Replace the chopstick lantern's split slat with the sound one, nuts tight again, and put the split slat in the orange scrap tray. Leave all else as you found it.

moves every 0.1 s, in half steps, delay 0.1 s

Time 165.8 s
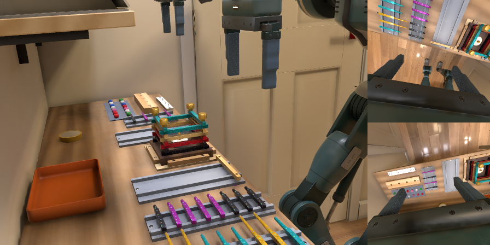C518 R490520507500600500532500405110e533476567 L524531399499600500468500595110e595473373

hold
E489499
E464497
E431494
E405492
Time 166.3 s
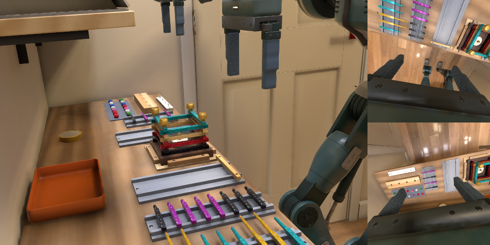C518 R490520507500600500532500405110e533476567 L524531399499600500468500595110e595473373

E398492
E413493
E444495
hold
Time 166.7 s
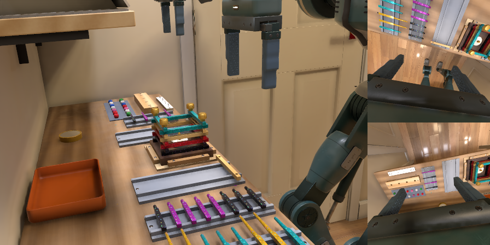C518 R490520507500600500532500405110e533476567 L524531399499600500468500595110e595473373

hold
hold
hold
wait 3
B501502500
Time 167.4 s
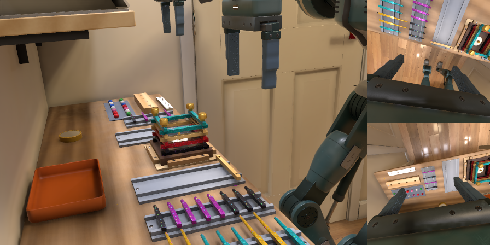C518 R490520507500600500532500405110e533476567 L524531399499600500468500595110e595473373

B502506499
B504511499
B505516499
B506519499
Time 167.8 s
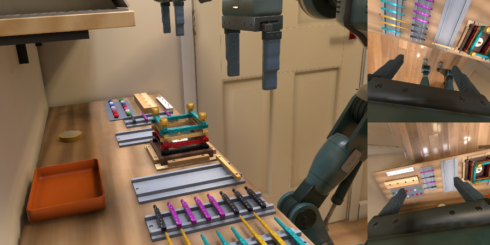C518 R490520504500600500531500405110e533476565 L524531396499600500468500595110e595473371

B507523498
B509526498
B510529497
B511532497
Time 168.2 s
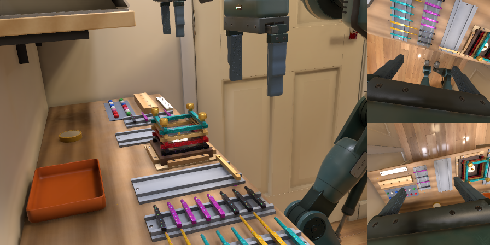C518 R491520494500600500531500405110e534476555 L523531386499600500468500595110e595473361

B511534497
B512536497
B513538497
B513539497
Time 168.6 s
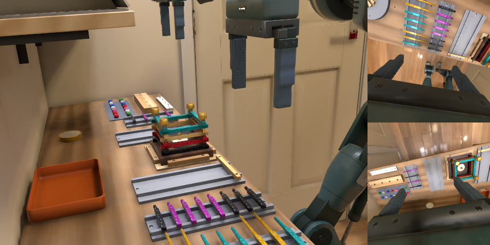C518 R491520480500600500530500405110e534476541 L522531371499600500469500595110e593473346

B513540497
B513539497
B513538497
B512537496
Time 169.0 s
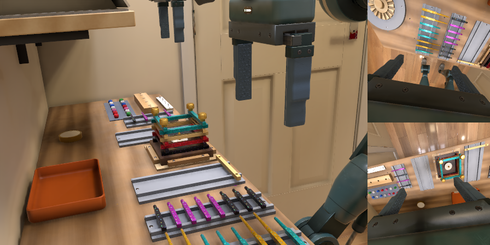C518 R491520463500600500529500404110e535476524 L521531355499600500470500595110e592473329

B512536497
B511534497
B511532497
B510529497
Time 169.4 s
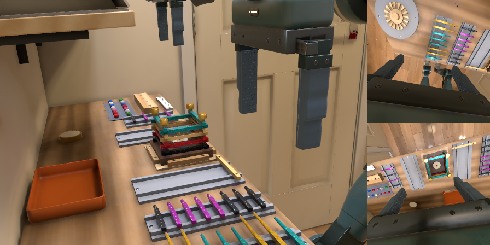C518 R490520449500600500528500404110e535476509 L520531340499600500471500596110e591473314

B509526498
B507522499
B506519499
B505515499
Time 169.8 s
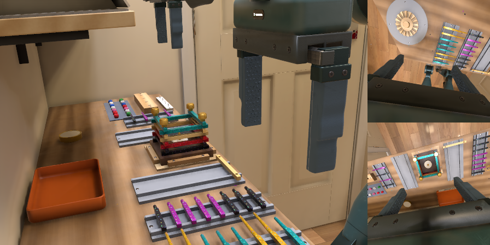C518 R490520439500600500528500404110e535476498 L519531329499600500471500596110e590473302

B504511499
B502506499
hold
hold
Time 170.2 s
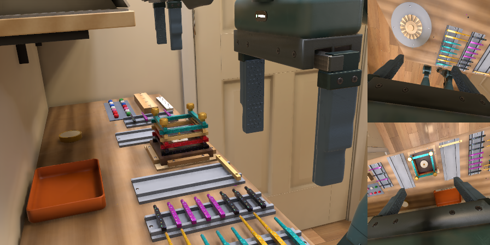C518 R490520435500600500527500404110e535476493 L519531325499600500472500596110e589473297

hold
hold
R503508506500542500460
R506518511500584500460
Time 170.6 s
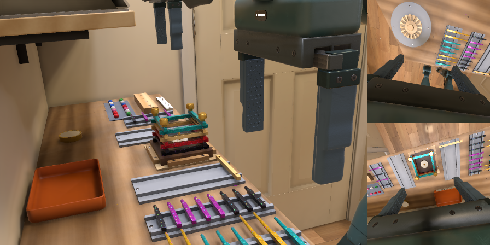C518 R490520435500600500525500403110e535476493 L519531326499600500472500596110e589473297

R507524515500602500460
R507522513500602500460
R507522513500602500460e507500515
R507522513500604500460e507498513
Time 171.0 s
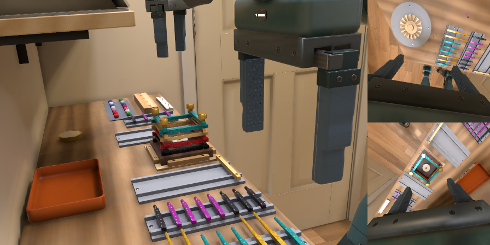C518 R492524438500600500453500411077e536478496 L519531326499600500472500596110e589473297

R507522513500604500460e507502515
R507522513500604500464e507502515
R507522515500604500500e507502515
R507520513500602500500e509502517
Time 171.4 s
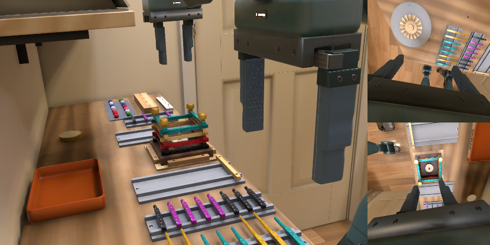C518 R493529441500600500406500467041e538478499 L519531326499600500472500596110e589473297

R507522513500604500500e507502513
R507522513500604500500e507504513
R507522513500602500500e507504513
R507522513500604500500e506502511
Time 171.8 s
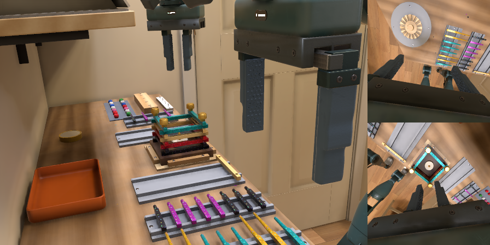C518 R495534443500600500409500541027e539478502 L519531326499600500472500596110e589473297

R507520513500604502500
R507522513500602502500
R507522513500604500500
R507524515500604500500
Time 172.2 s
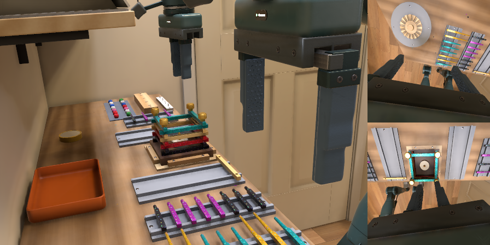C518 R496538446500600500461500592027e541479505 L519531326499600500472500596110e589473297

R507522515500604500500e509500513
R507522513500604500500e505498507
R507520513500602500500e506500509
R507522513500602500500e506506511
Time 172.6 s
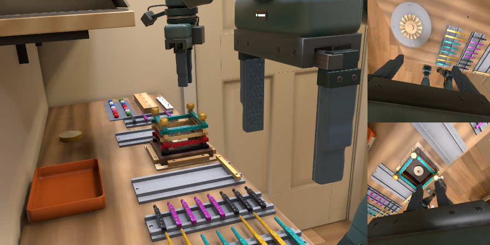C518 R497543449500600500535500594027e542480507 L519531326499600500472500596110e589473297

R507522513500604500500e506504509
R507524513500604500500e506504509
R504522511500606500500e506502509
R506524511500602500500
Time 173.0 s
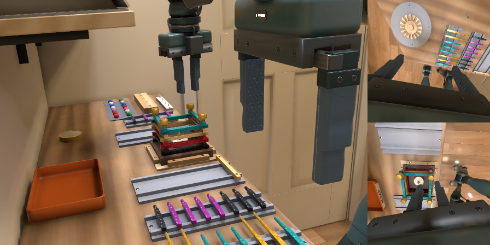C518 R499548452500600500590500544027e544480509 L519531326499600500472500596110e589473297

R506530509500592500500
R504534507500576500500
R501536504500546500500
R500532502
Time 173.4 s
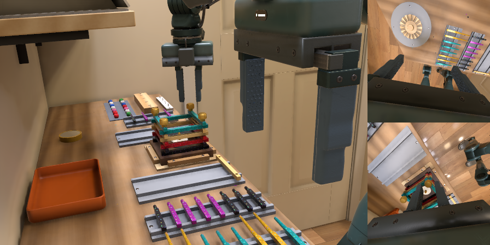C518 R500554453500600500599500484027e544482511 L519531326499600500472500596110e589473297

R500520500
hold
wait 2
R500500498500496500481
R498500498500484500500
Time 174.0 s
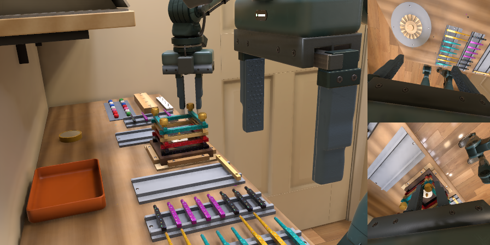C518 R500558454500600500598500482027e544484510 L519531326499600500472500596110e589473297

R498500498500444500500
R500500500500402500500e500496498
R500500500500380500500
R500500500500376500500
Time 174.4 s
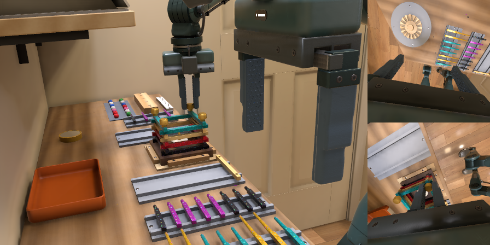C518 R499558453500600500598500520017e544484510 L519531326499600500472500596110e589473297

R500500500500376500500
R500500500500374500500
R500500498500376500500e500500500
R500500498500376500500
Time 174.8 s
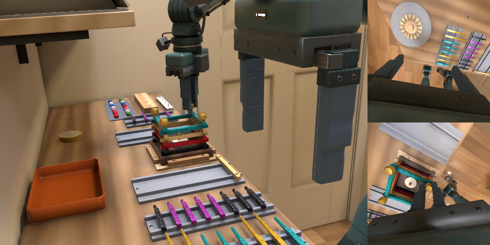C518 R499558453500600500546500589016e544485511 L519531326499600500472500596110e589473297

R500500498500374500500
R500500498500376500500
R500500498500378500500e497500496
R500500498500376500500
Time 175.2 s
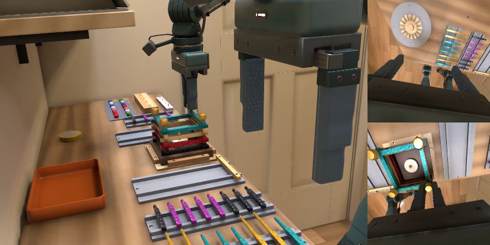C518 R499558454500600500458500591016e544486511 L519531326499600500472500596110e589473297

R500500498500376500500
R500500498500374498500
R500500498500376500500e500500500
R500500498500378500500
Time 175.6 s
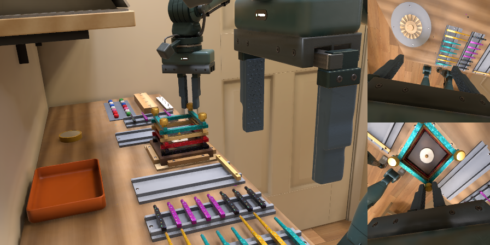C518 R499558454500600500403500524016e544487511 L519531326499600500472500596110e589473297

R500500498500376500500
R500500498500376498500
R500500498500376498500e500500500
R500500498500374498500
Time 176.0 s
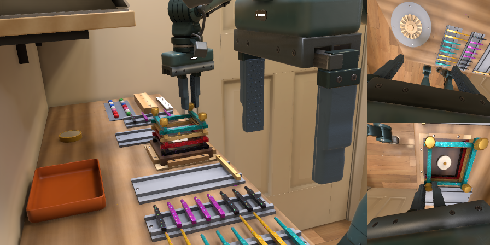C518 R499558454500600500420500439016e544487511 L519531326499600500472500596110e589473297

R500500498500374500500
R500500498500376500500e500500500
R500500498500376500500
R500500498500392500510
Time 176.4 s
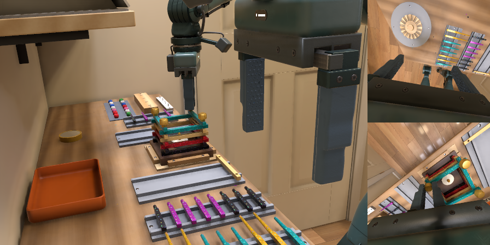C518 R499558453500600500499500400016e544487511 L519531326499600500472500596110e589473297

R500500500500476500500
R500500500500566500500
R500500500500614500500e500492498
R500500500500624500500
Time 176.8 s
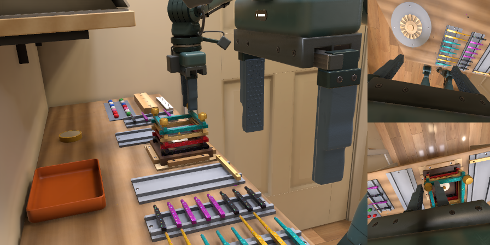C518 R499558453500600500520500402026e544488511 L519531326499600500472500596110e589473297

R500498500500624500500
R502500502500624500500
R500502502500622500500e500498500
R500502500500622500500
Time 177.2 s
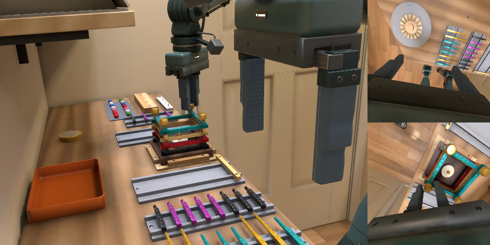C518 R499557453500600500436500423026e544487511 L519531326499600500472500596110e589473297

R500500498500624500500
R500500500500624500500e500494498
R500500500500622500500
R500498500500622502500
